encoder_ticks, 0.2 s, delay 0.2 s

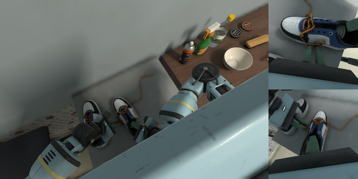R joints 90 24 -91 138 -156 95 84, 388 -8 116, 64 28 -72, 40 -92 0, 0. L joints 114 37 -111 108 -83 44 -25, 455 66 59, 0 -47 -88, -100 -1 1, 14. Torso joints 440. Base. Camera 307 -37 744, 33 -11 -94, -59 -80 -11
3077,2318,1010,3613,276,3131,3000,0,3345,2465,783,3272,1104,2549,1766,14,440,0,0,2048

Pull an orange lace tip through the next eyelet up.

3077,2318,1010,3613,276,3131,3000,0,3336,2450,781,3262,1095,2542,1774,14,440,0,0,2048
